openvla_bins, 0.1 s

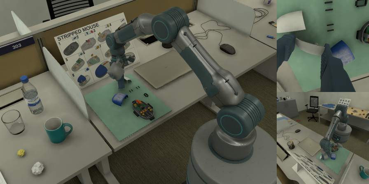R -89 -34 1402, 7 86 51, 19 49 -85, 58. Base. Camera 981, -3 -73 -69

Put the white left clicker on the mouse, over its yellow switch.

133 128 116 129 123 123 160 128 128 128
